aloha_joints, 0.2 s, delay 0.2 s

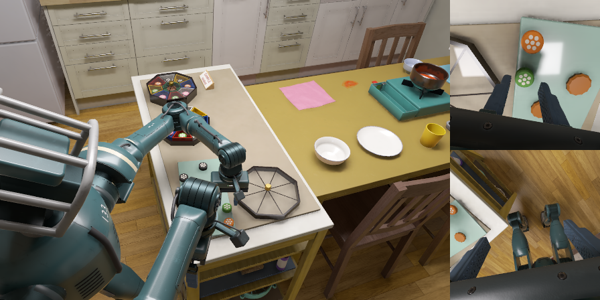R joints 125 12 -88 92 -56 97 -96, 352 21 254, 0 0 -100, 0 -100 0, 110. L joints 71 74 -62 121 91 -101 -30, 370 325 63, -1 0 -100, -97 -25 1, 41. Torso joints 263. Base. Camera 438 -337 937, -10 71 -70, 98 18 5
[1.244, 1.292, -1.088, 2.107, 1.585, -1.762, -0.526, 0.38, 2.173, 0.202, -1.530, 1.613, -0.971, 1.695, -1.679, 1.00, 0.263, 0.000, 0.000, 0.000]

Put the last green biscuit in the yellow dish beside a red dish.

[1.233, 1.297, -1.093, 2.109, 1.576, -1.746, -0.530, 0.38, 2.173, 0.202, -1.530, 1.612, -0.971, 1.695, -1.679, 1.00, 0.263, 0.000, 0.000, 0.000]
